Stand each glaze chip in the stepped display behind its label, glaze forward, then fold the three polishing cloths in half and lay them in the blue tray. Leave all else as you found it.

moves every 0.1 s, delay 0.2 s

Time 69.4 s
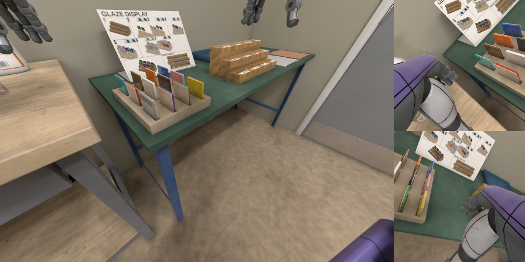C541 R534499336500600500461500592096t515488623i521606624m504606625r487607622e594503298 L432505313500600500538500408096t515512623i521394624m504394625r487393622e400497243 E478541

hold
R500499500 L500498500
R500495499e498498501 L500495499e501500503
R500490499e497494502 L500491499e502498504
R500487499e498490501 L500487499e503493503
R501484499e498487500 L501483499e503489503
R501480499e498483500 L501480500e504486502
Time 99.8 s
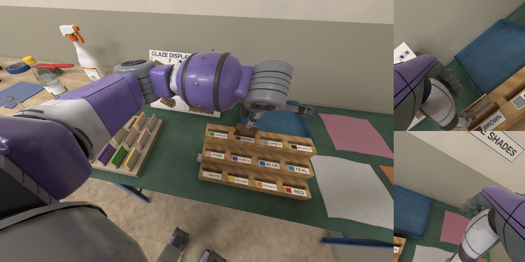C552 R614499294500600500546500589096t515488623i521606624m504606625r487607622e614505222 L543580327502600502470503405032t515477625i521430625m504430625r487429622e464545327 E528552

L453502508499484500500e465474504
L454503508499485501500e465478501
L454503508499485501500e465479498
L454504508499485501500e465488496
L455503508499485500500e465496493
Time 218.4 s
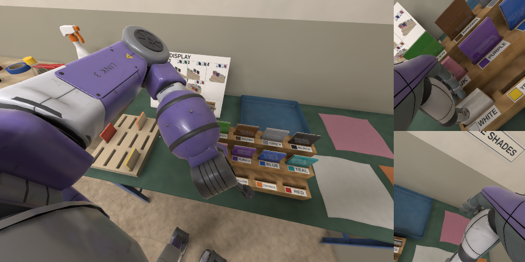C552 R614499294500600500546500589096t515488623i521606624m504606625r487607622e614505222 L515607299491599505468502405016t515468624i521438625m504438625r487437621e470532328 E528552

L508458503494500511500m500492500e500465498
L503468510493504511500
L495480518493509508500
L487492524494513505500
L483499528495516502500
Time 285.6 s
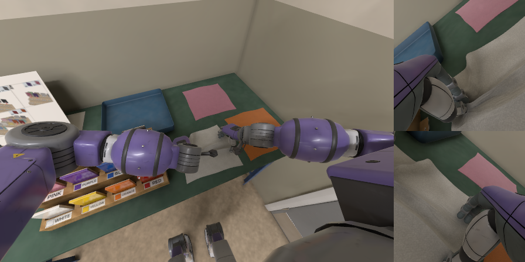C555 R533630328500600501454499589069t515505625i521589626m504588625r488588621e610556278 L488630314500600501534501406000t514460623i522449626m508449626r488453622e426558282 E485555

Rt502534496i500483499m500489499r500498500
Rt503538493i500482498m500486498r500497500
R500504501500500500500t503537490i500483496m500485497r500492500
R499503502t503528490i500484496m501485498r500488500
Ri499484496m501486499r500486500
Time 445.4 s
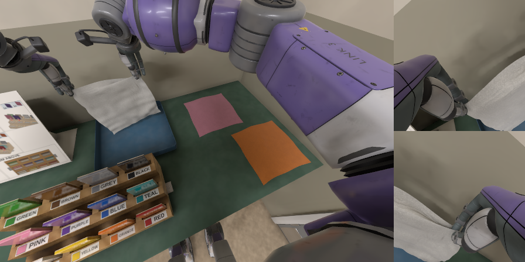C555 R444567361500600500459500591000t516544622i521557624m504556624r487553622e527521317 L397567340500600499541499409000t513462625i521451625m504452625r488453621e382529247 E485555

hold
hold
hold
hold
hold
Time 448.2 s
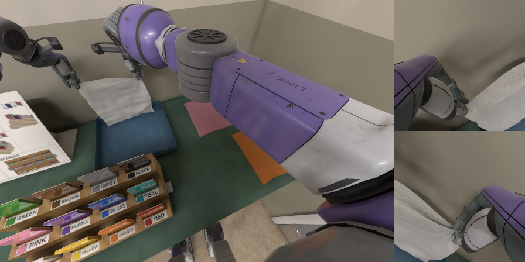C555 R436580378500600500459500591000t516544622i521557624m504556624r487553622e503529306 L389573356500600501541501409000t513462625i521451625m504452625r488453621e389531259 E485555

R506507489 L505505488
R506506487 L505505488
R505505487 L504505489
R505505488 L505505489
R505506489 L505506489
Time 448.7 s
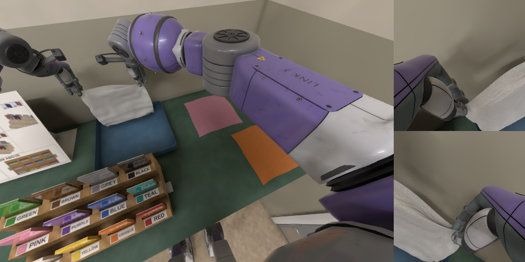C555 R439584372499600501459499591000t516544622i521557624m504556624r487553622e514531312 L392577350500600501541501409000t513462625i521451625m504452625r488453621e386533254 E485555

R505507489 L505508490
R505508489 L504508490
R505509490 L504508490
R505509491 L504509491
R504509490 L504509491
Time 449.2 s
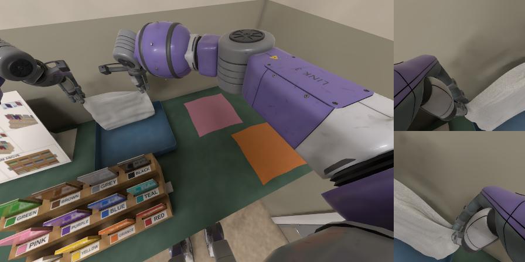C555 R442588366499600501459499591000t516544622i521557624m504556624r487553622e522532315 L394580344500600501541501409000t513462625i521451625m504452625r488453621e384534249 E485555

R504509490 L504509491
R504509490 L504509490e497499493
R505509490 L504509490
R505509490 L505508491
R504509490 L505509491
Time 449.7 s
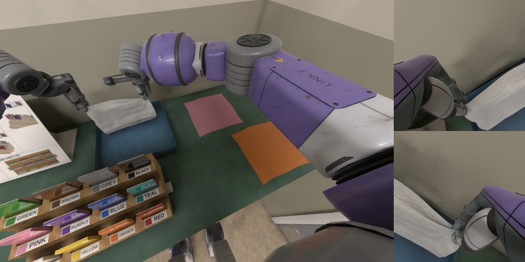C555 R444593361499600501459499591000t516544622i521557624m504556624r487553622e526534316 L397585339500600501541501409000t513462625i521451625m504452625r488453621e382535245 E485555

R504508492 L503507492
R503505495 L502504495
hold
hold
hold
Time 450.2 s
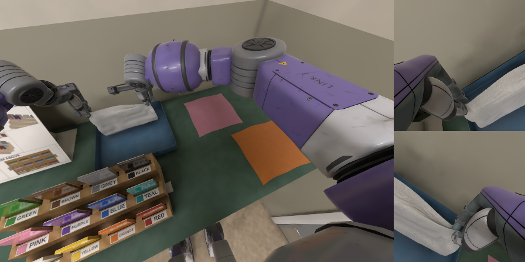C555 R446597357499600500459499591000t516544622i521557624m504556624r487553622e530536317 L399589336500600501541501409000t513462625i521451625m504452625r488453621e381536242 E485555

hold
hold
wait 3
R501503497 L501504496
R503507493 L503508492
R504510490 L504510490
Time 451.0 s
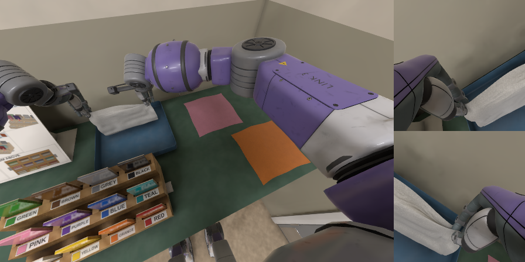C555 R446596357499600500459500591000t516544622i521557624m504556624r487553622e530536317 L398589336500600501541501409000t513462625i521451625m504452625r488453621e381536242 E485555

R504510490500500499500 L504509491
R504510491 L504510491499500500500
R504510491 L504510491
R505510491 L503509491
R505509491 L504509491
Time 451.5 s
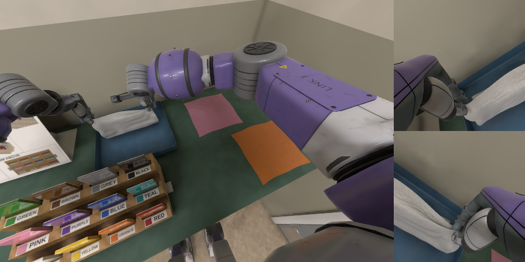C555 R448601352500600500459500591000t516544622i521557624m504556624r487553622e532538317 L400594331500600500541500409000t513462625i521451625m504452625r488453621e380538239 E485555

R504509490 L504510491
R503510491499501500500 L504510491
R504510492 L504510491499501499500
R504510492500500500500 L503510491
R504510492 L504510491500500500500
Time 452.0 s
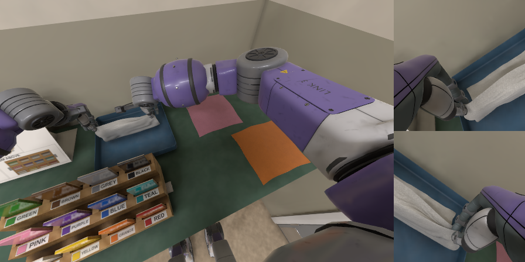C555 R450607347500600500460500592000t516544622i521557624m504556624r487553622e534541317 L403599326500600500541500409000t513462625i521451625m504452625r488453621e380539236 E485555

R504511491e504510499 L504511492
R503510492 L503510493
R503509493 L503509493
R502505496 L501505496
hold
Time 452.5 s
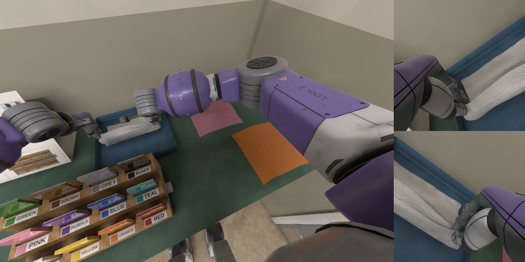C555 R452612342500600500460500592000t516544622i521557624m504556624r487553622e536545317 L405604321500600500540499409000t513462625i521451625m504452625r488453621e379541233 E485555

L500500500
hold
hold
hold
R498501504 L498501505
R496501507 L495502510
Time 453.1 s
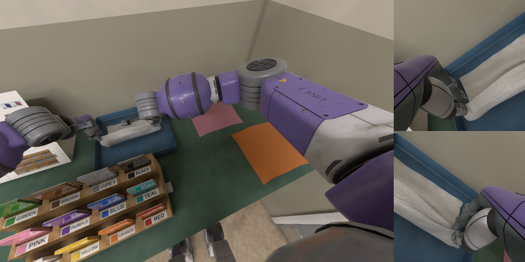C555 R453613341500600500460500592000t516544622i521557624m504556624r487553622e536545316 L405606320500600500541500409000t513462625i521451625m504452625r488453621e379541232 E485555

R496502508 L494503512e501498507
R496502509 L495503511
R495501509 L494502511
R496501509501500500500 L494502512
R496501508 L494503512
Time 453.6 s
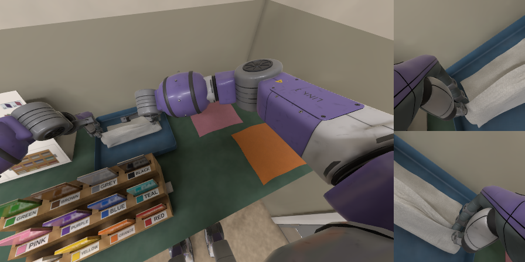C555 R451614345500600500460500592000t516544622i521557624m504556624r487553622e534546316 L403607325500600499541499409000t513462625i521451625m504452625r488453621e380541236 E485555

R496502508 L494503511
R495502509 L494503512
R496502509 L495503512
R496502509 L495504511
R496502508501500501500 L495504510
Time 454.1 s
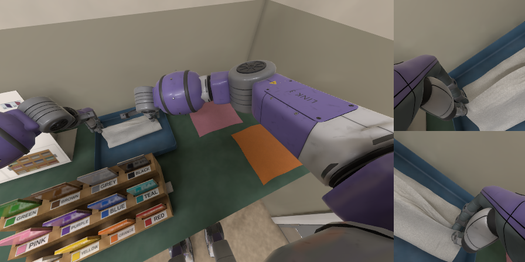C555 R448615350500600500460500592000t516544622i521557624m504556624r487553622e531546315 L399609332500600499540499409000t513462625i521451625m504452625r488453621e382543240 E485555

R496503508 L494506510
R496504509 L495507510
R496504508 L495507510
R496504508 L495507510
R496505508 L495507510
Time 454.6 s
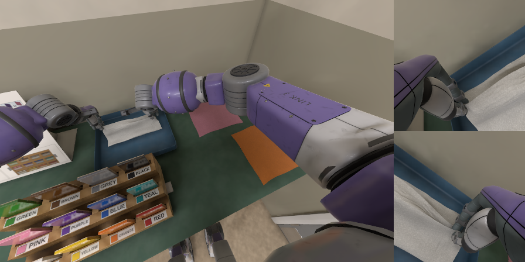C555 R446617355500600501460499591000t516544622i521557624m504555624r487553622e527547314 L396612338500600499541499409000t513462625i521451625m504452625r488453621e384545245 E485555

R496505508 L495507510
R496504508 L495507510
R497504508 L495508509
R497506507 L496509508
R497507507 L496509507
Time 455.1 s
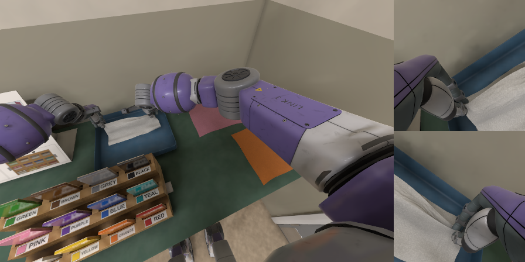C555 R444619359500600501460499591000t516544622i521557624m504555624r487553622e523548312 L393616343500600499541499409000t513462625i521451625m504452625r488453621e387547249 E485555

R497507506 L496510508
R497507506 L496510508e505502508
R497507505e492509493 L497510507e505502508
R498506505e493510493 L496508506e505503507
R499504503 L498506504
